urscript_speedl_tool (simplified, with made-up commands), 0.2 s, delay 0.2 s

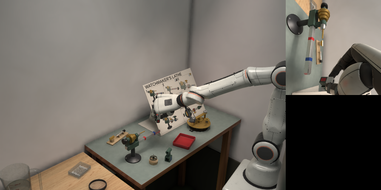R 87 818 1494, -18 74 65, -98 -12 -14, 3, tips 21 48 176, 23 81 178, 9 64 89, -14 61 80, -31 59 72. Camera 978, 0 42 91, 100 0 0

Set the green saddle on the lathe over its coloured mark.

speedl(in_tool([0.009, -0.027, 0.007, -0.24, -0.11, -0.17]), a=5)
rq_move(255)
set_thumb([0.000, 0.000, 0.000])
set_index([0.000, 0.000, 0.000])
set_middle([0.000, 0.000, 0.000])
set_ring([0.000, 0.000, 0.000])
set_little([0.000, 0.000, 0.000])
